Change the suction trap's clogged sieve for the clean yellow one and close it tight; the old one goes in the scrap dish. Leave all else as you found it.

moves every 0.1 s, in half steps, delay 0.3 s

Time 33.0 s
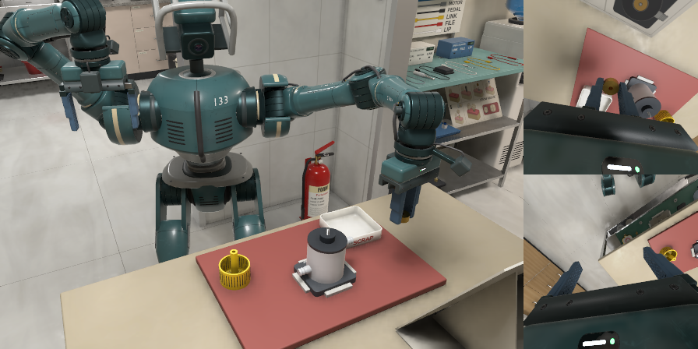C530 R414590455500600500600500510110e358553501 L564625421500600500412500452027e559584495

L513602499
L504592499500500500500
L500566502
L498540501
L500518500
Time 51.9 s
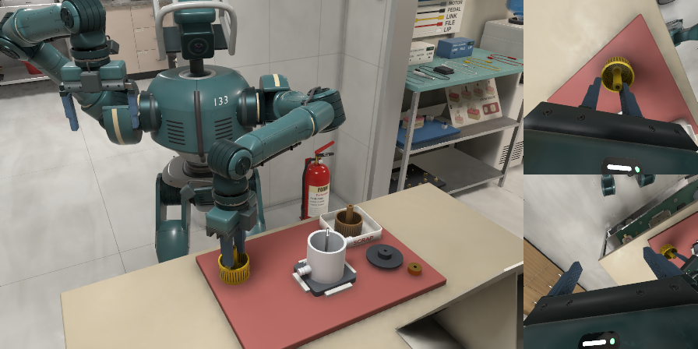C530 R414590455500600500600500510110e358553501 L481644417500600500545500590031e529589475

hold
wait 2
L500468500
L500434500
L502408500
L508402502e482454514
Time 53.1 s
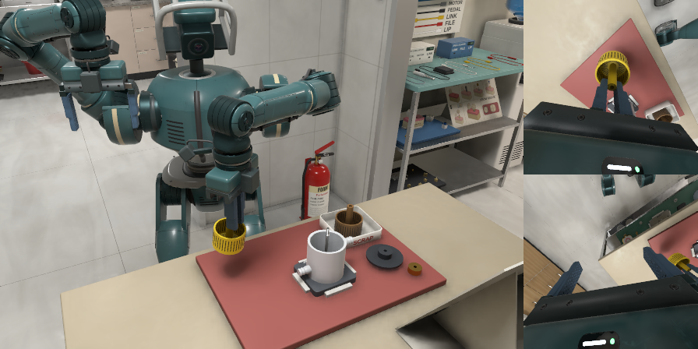C530 R414590455500600500600500510110e358553501 L483622417500600500545500590013e526579478

L604490504
L606498504
L604500504
L588506502
L567510501
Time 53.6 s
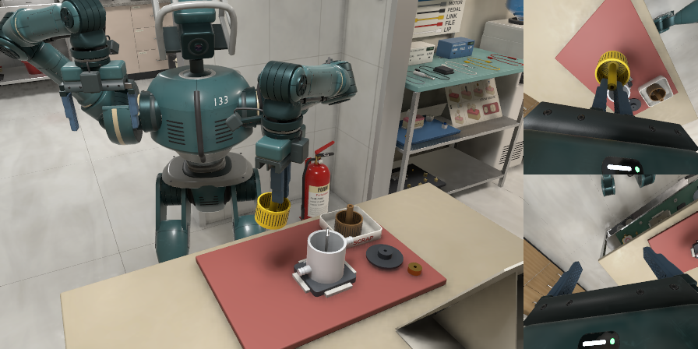C530 R414590455500600500600500510110e358553501 L506610419499600500545500590013e537576484

L537508500
L512504501
hold
hold
hold
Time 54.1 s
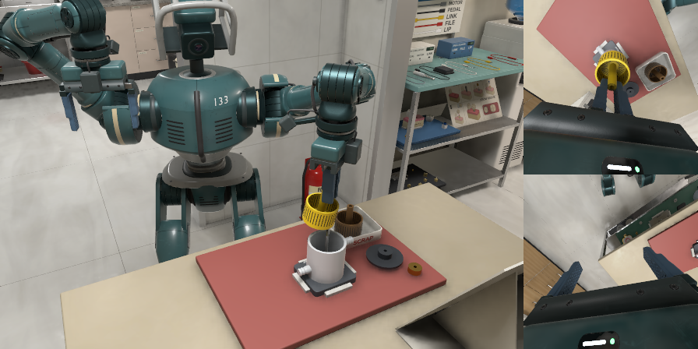C530 R414590455500600500600500510110e358553501 L527611419499600500544500590013e547579488

hold
L498498500
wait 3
L468500488497500495500e475488492
L438500475496500491500
L419498467495500488500
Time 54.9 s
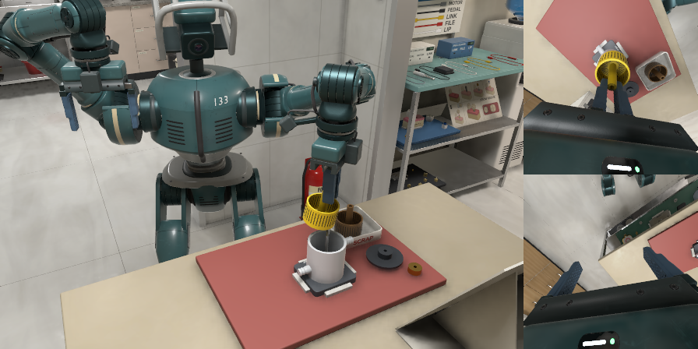C530 R414590455500600500600500510110e358553501 L527612419500600500544500590013e547579488

L418504464494500490500
L424522466494500490500
L431542469494500490500
L449564480494500490500
L470576489494500492500
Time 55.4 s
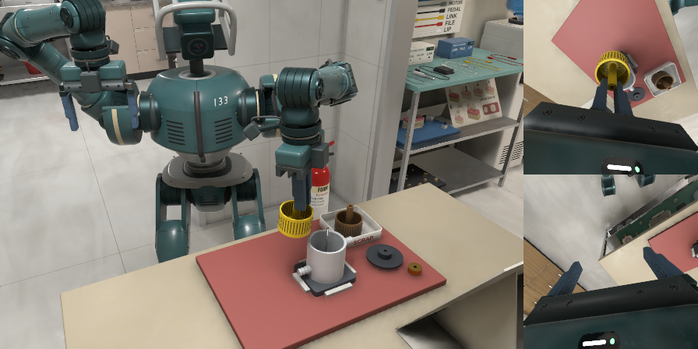C530 R414590455500600500600500509110e358553501 L512612413507600497544500590013e534577482

L489584495497500495500
L496586499
L500580500
L500572500
L500550500
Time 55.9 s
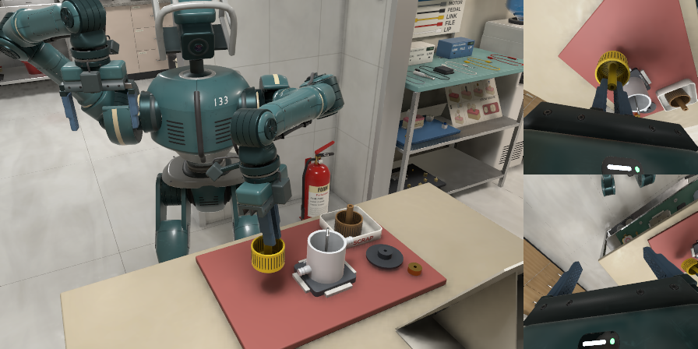C530 R414590455500600500600500510110e358553501 L500629408515599493544500590013e528583477

L500532500
hold
L500506500
hold
hold
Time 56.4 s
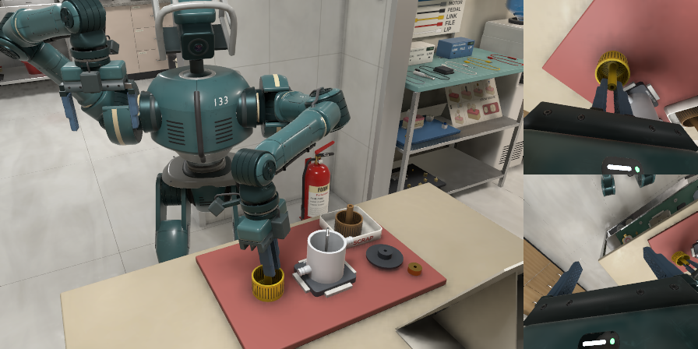C530 R414590455500600500600500510110e358553501 L500645408515599493544500590013e531589476

L500506500500500500521
hold
hold
hold
hold
hold
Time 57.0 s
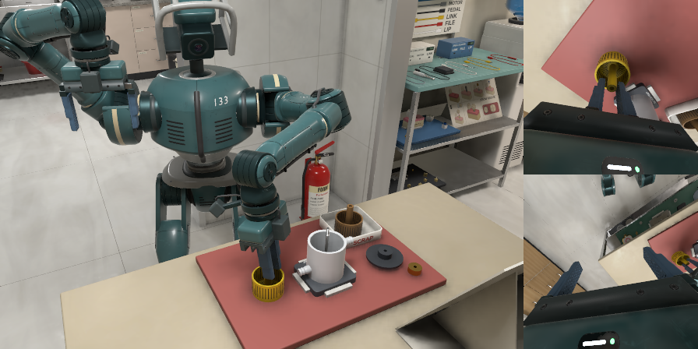C530 R414590455500600500600500510110e358553501 L500646408515599492544500590025e532590476

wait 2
L493498503504500507500
L488496505508500516500
L490494506511500521500
L495492505510500519500
L498494501505500512500
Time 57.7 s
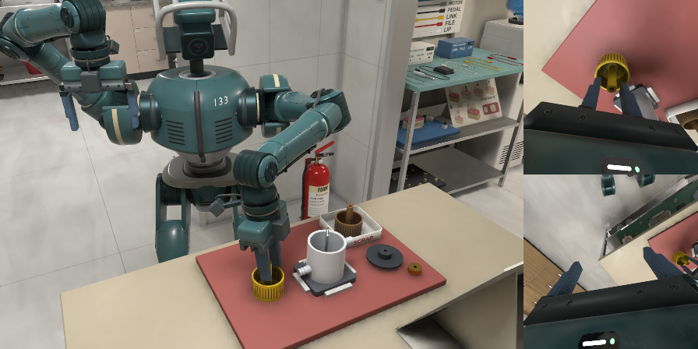C530 R414590455500600500600500510110e358553501 L499645408511599494544500590034e532590476

L498498500
hold
L500500500500500500466
hold
hold
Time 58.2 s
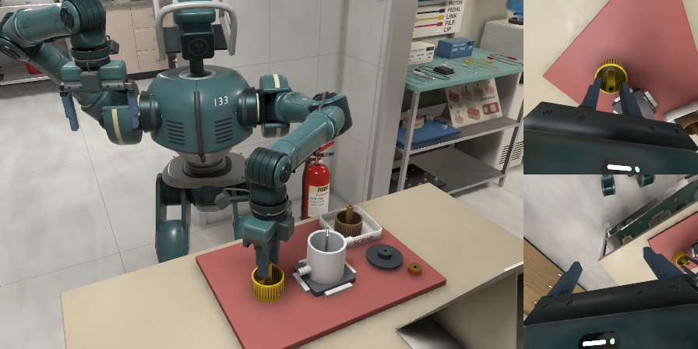C530 R414590455500600500600500510110e358553501 L498644409500600500544500590034e533592475

hold
hold
hold
hold
hold
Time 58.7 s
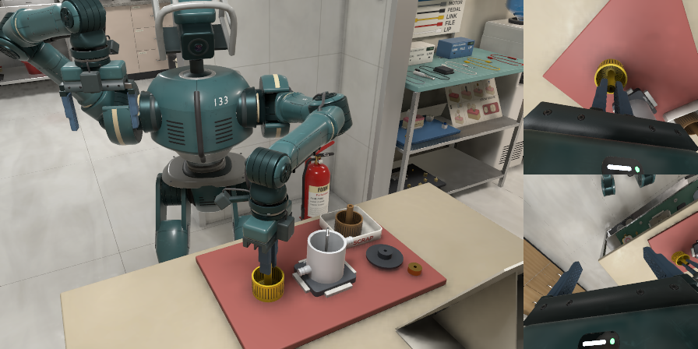C530 R414590455500600500600500510110e358553501 L498644409500600500544500590013e533592475

L500470500
L500438500e485468505
L500414500e478458507
L503406503
L517404506
L532410512
L553428519
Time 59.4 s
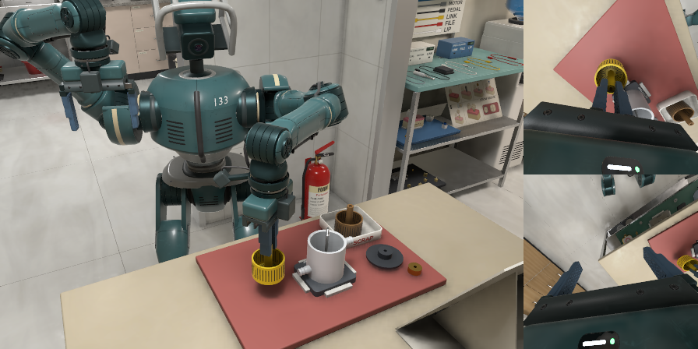C530 R414590455500600500600500510110e358553501 L498630409500600500544500590013e530586476

L572446525
L588468529
L590488529
L578502527
L559508520
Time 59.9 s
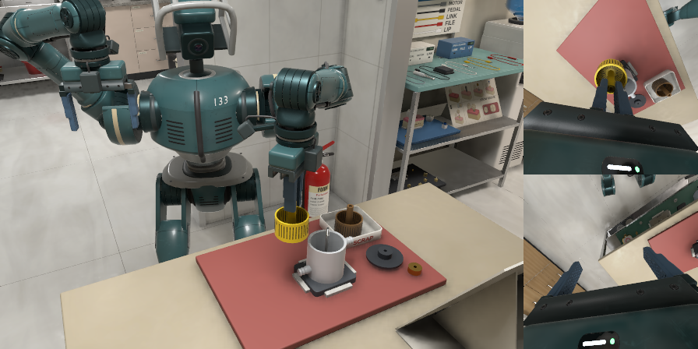C530 R414590455500600500600500510110e358553501 L511611414500600500544500590013e533578481

L532506512
hold
L500500500
hold
L500502500
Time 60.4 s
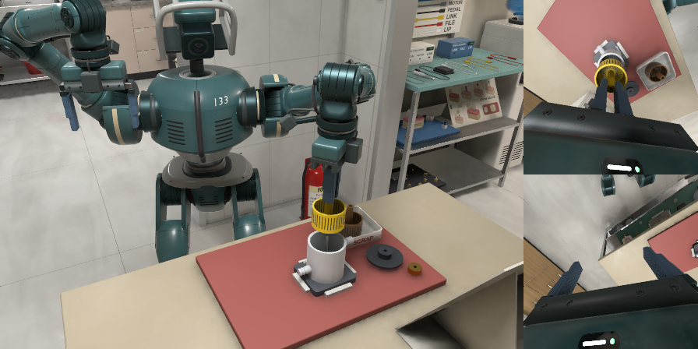C530 R414590455500600500600500510110e358553501 L527611419499600500544500590013e547578488

L500508500
L502512500
L502516499
L502518499
L500512500
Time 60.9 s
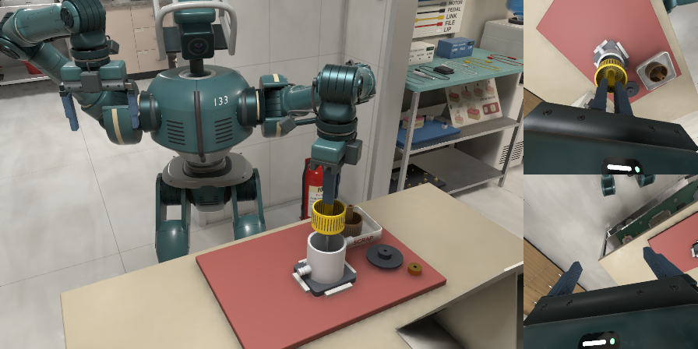C530 R414590455500600500600500510110e358553501 L527612419500600500544500590013e547579488

hold
hold
L500510500
L500518500
L500520500e505500503
L500516500
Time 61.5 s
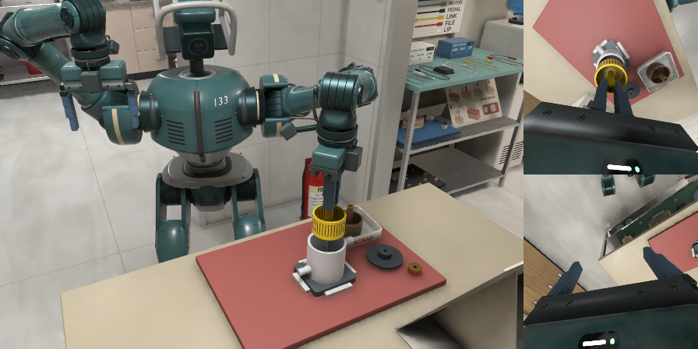C530 R414590455500600500600500510110e358553501 L527615419500600500544500590013e549580488

hold
hold
L500500500
hold
L500504500
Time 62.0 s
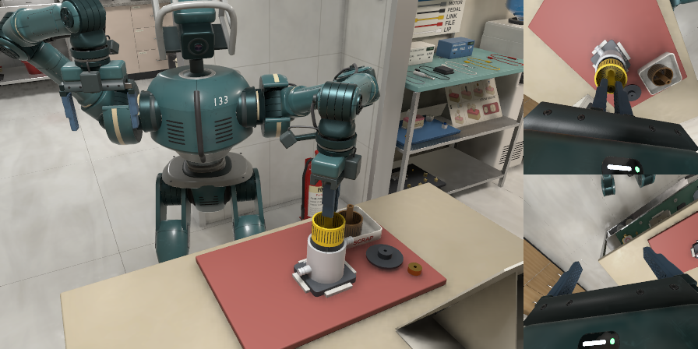C530 R414590455500600500600500510110e358553501 L527619419500600500544500590013e550581489

L500524500
L500546500
L502558500
L500562500
L500560500
L500558500
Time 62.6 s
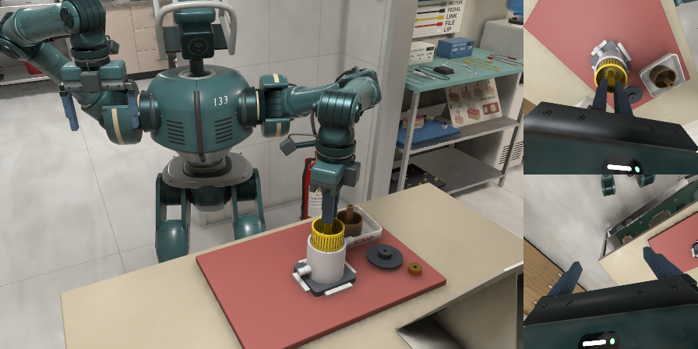C530 R414590455500600500600500510110e358553501 L527624419500600500544500590013e551583489

L502544500
L500530500
L500514500
L500504500500500498500
hold
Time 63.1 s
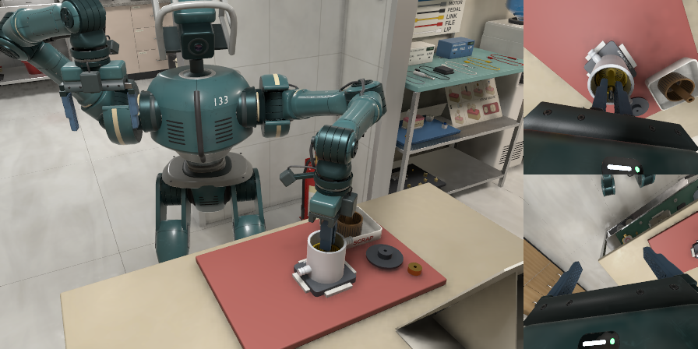C530 R414590455500600500600500510110e358553501 L527639419500600500544500590013e555589489

hold
L500504500500500500514
hold
hold
hold
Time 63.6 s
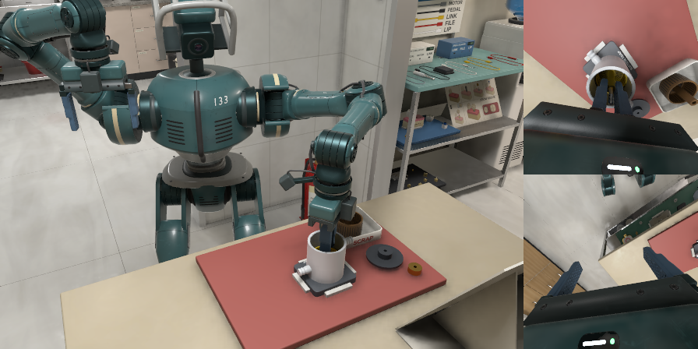C530 R414590455500600500600500510110e358553501 L527641419500600500544500590013e555590489

hold
hold
L500478498
L500454498500500500519
L500436500
L503434503
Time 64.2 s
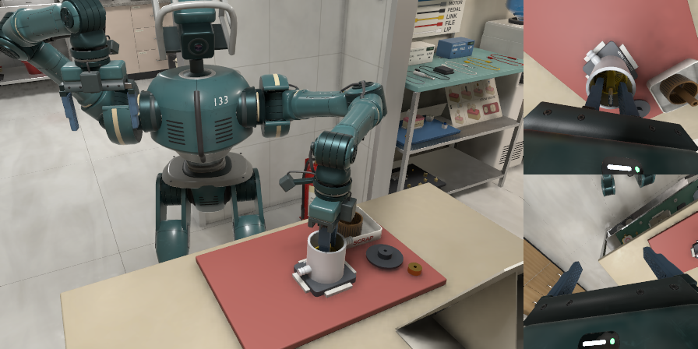C530 R414590455500600500600500510110e358553501 L527641419500600500544500590027e555590489

L524446510
L549464518
L576484526e537492535
L591498532
L597514535
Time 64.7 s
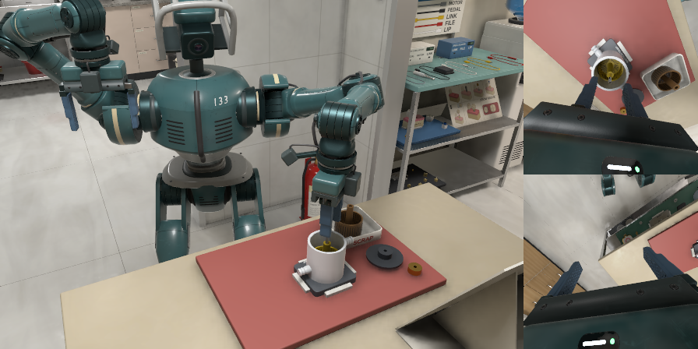C530 R414590455500600500600500510110e358553501 L529627420500600500544500590046e554585490

L591532532
L578556529
L560576522
L538582513
L517572506
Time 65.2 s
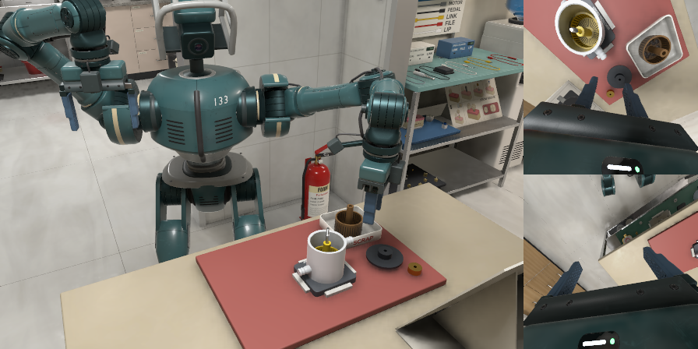C530 R414590455500600500600500510110e358553501 L552628428500600500544500590046e566587501

L506542501
L500514500
hold
hold
L498526500
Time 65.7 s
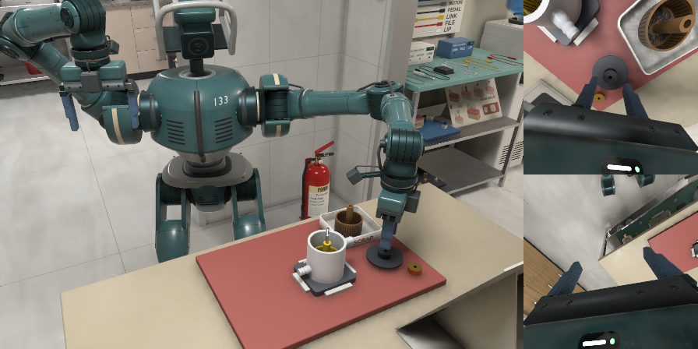C530 R414590455500600500600500510110e358553501 L561646432500600500544500590046e572595506

L498550500
L500548500e502510500
L500532500
hold
hold
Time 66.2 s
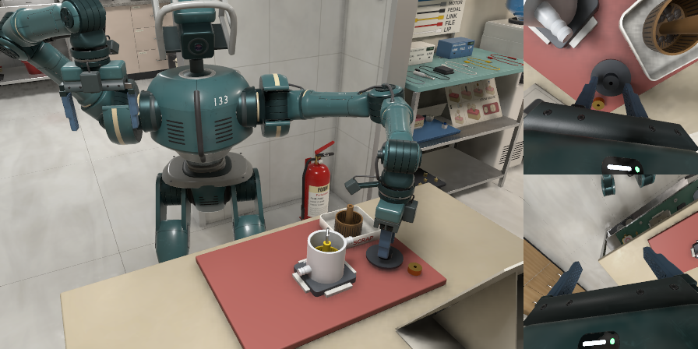C530 R414590455500600500600500510110e358553501 L561652432500600500544500590046e572597506

L500500500
L500500500500500500460
L500500500500500500460
L500500500500500500460
hold
hold
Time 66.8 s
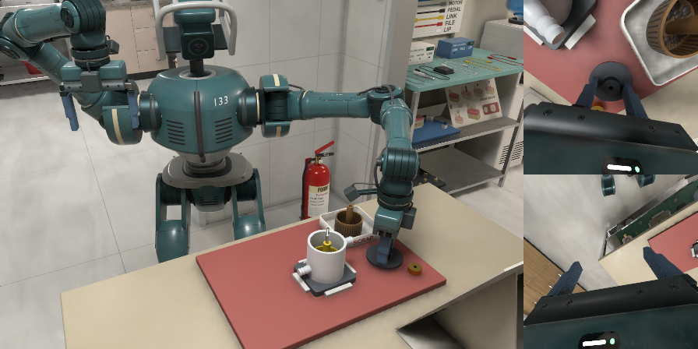C530 R414590455500600500600500510110e358553501 L560655432500600500544500590041e572598506

hold
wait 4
L500468500
L500432500
L496404499
L490398498
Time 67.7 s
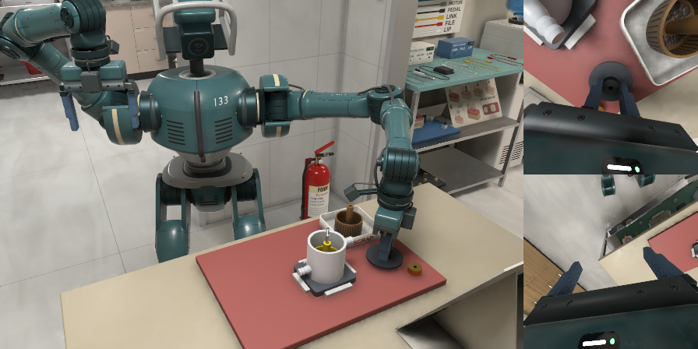C530 R414590455500600500600500510110e358553501 L561655432500600500544500590028e572598506

L474400490
L455410483
L432432476e455458465
L415454470
L403478467
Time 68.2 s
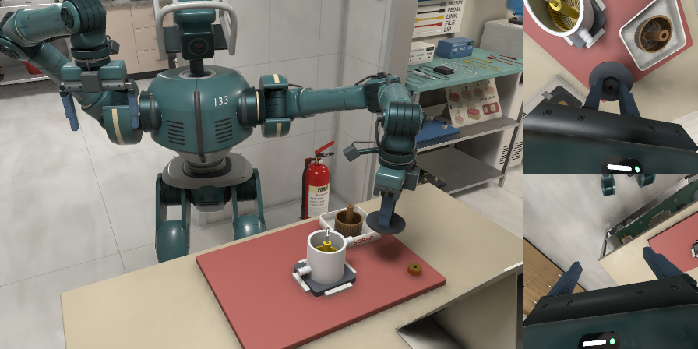C530 R414590455499600500600500510110e358553501 L557629430500600500544500590028e569590504

L402496465
L417510470
L436516477
L464512487
hold
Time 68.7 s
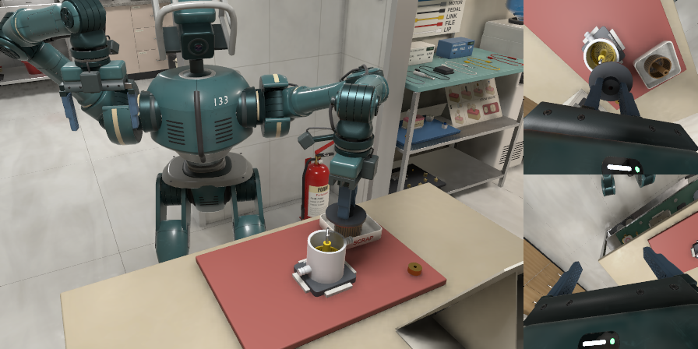C530 R414590455499600500600500510110e358553501 L533621422500600500544499590028e556582493

hold
hold
L502506500
L502514500
L502520500
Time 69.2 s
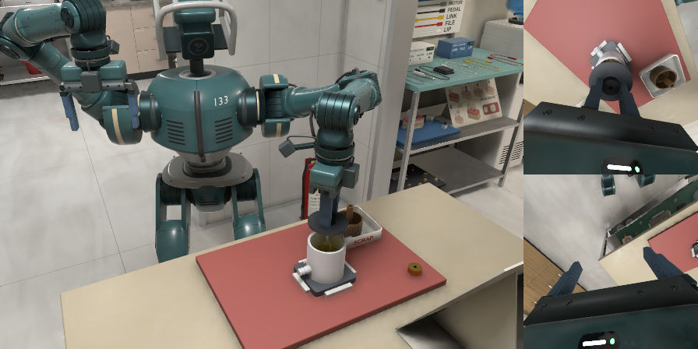C530 R414590455500600500600500510110e358553501 L527623419500600500544500590028e551583489

L502520500
hold
hold
hold
L498510500
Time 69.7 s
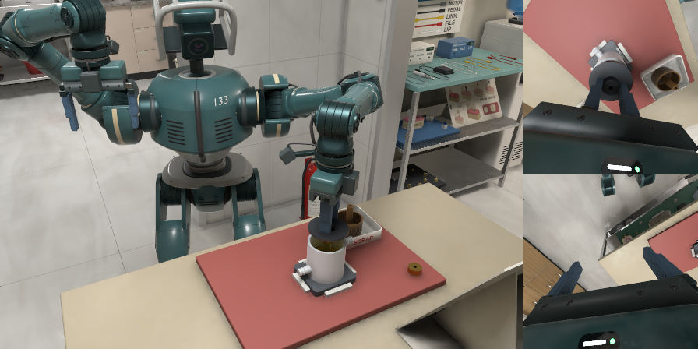C530 R414590455500600500600500510110e358553501 L527627419500600500544500590028e552584489

L498520500
L500520500
L500514500
L500508500
hold
hold
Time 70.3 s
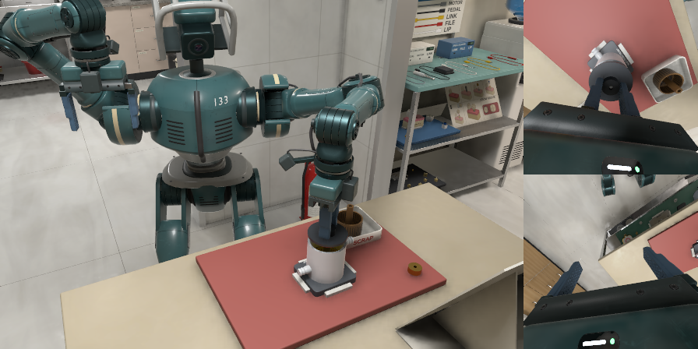C530 R414590455500600500600500510110e358553501 L527630419500600500544500590028e553586489

hold
L500512500
L500522500
L500518500
hold
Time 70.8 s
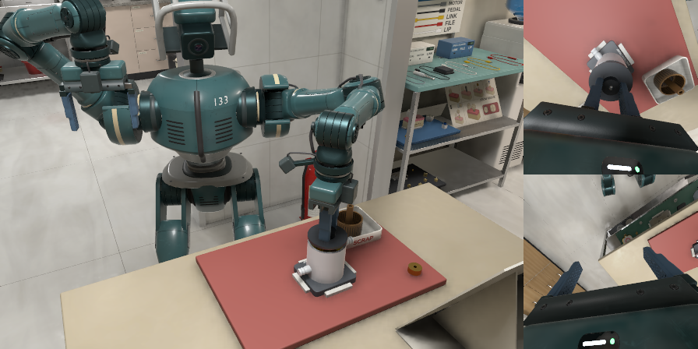C530 R414590455500600500600500510110e358553501 L527632419500600500544500590028e553586489

hold
hold
L500504500500500500517
hold
hold
hold
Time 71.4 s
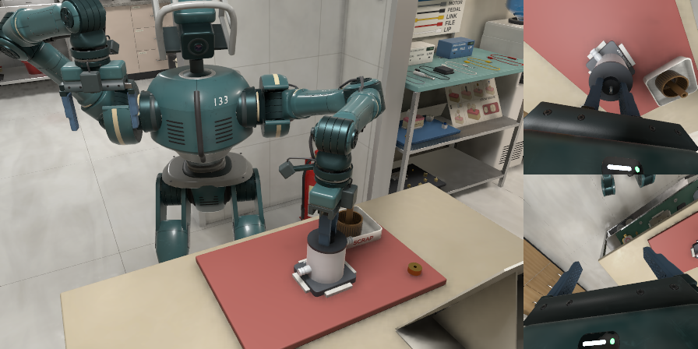C530 R414590455500600500600500510110e358553501 L527634419500600500544500590028e554588489

hold
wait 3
L502500500
hold
hold
hold
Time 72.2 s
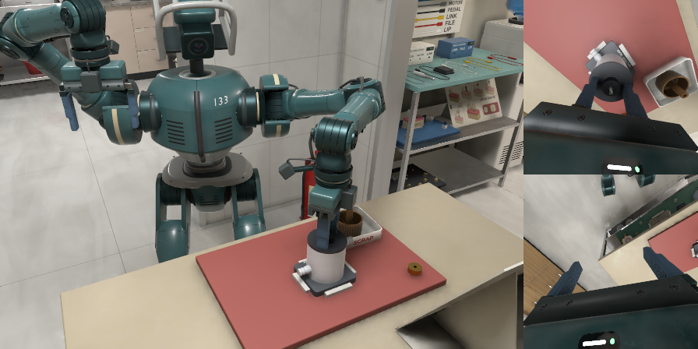C530 R414590455500600500600500510110e358553501 L527635419500600500544500590045e554588489

L500474500500474500496e493480504
L504448499500448500500
L526446502500436500500
L553464502500428500500
L583484503500418500500
L600494503500406500500
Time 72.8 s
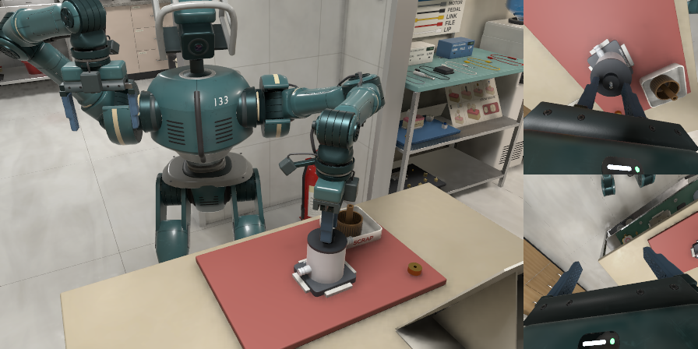C530 R414590455500600500600500510110e358553501 L528629419500600500527500596041e553584489

L608502503500400500500
L606508502500400500500
L602522503500400500500
L596540504500402500500e518516512
L578564502500402500500e517520508
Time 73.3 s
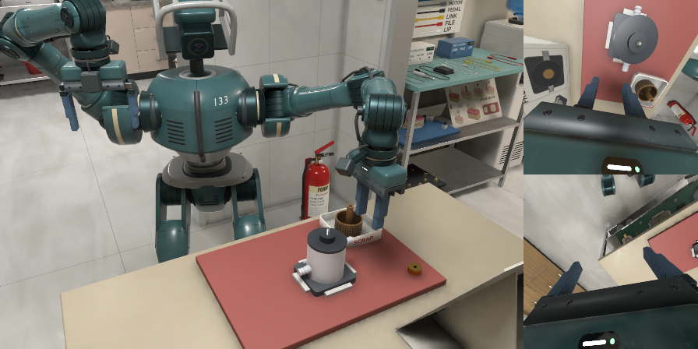C530 R414590455500600500600500510110e358553501 L549624420500600500450500587041e557584493

L557582501500402500500e519530507
L533586500500410498500
L516578500500424498500
L504546499498456500500
hold
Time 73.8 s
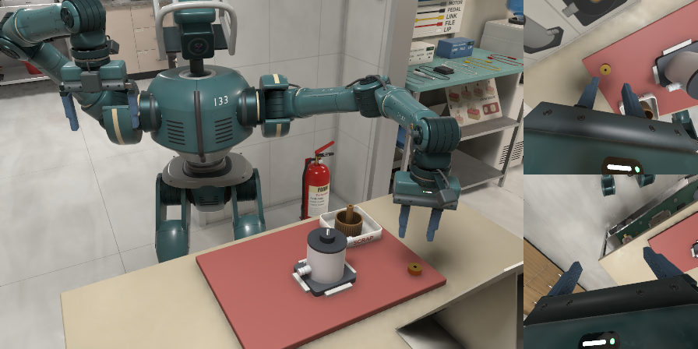C530 R414590455500600500600500510110e358553501 L572638421499600500401499512041e562589495

hold
hold
hold
hold
L500524502502500500500
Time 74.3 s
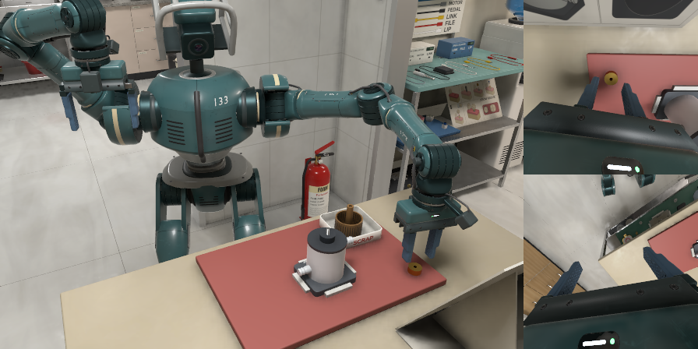C530 R414590455500600500600500510110e358553501 L574648421500600499403500476041e564593496

L500548502
L500548502
L500530500
L500514500
hold
hold
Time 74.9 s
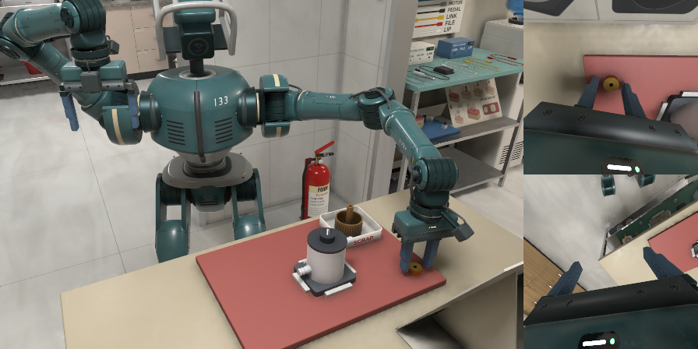C530 R414590455500600500600500510110e358553501 L574656422500600500403500477041e565596496

L500500500500500500460
L500500500500500500460
L500500500500500500463
hold
hold
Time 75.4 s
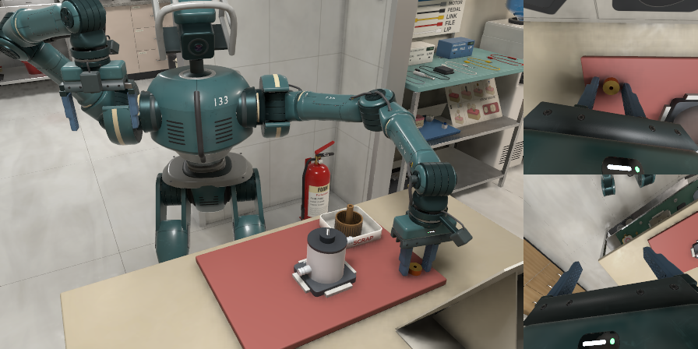C530 R414590455500600500600500510110e358553501 L574657422500600500403500477037e565597496

hold
L500468500
L500434500
L496410499
L492402500500496500500
L482406500500468498500
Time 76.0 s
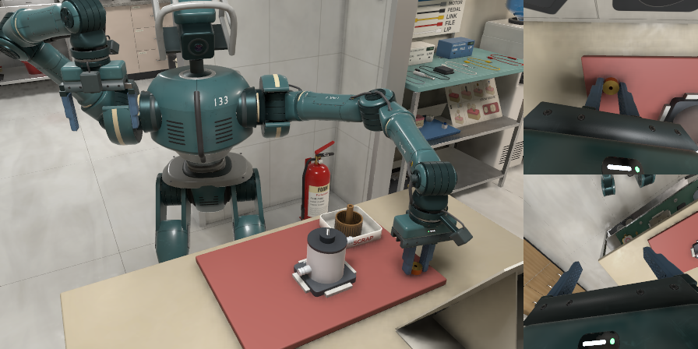C530 R414590455499600500600500510110e358553501 L574655422500600500403500477027e565596496

L467416499502436499500
L449430496502412500500
L433446497500400500500e476460498
L420468498500394500500e479464501
L417484497500394500500e480472499
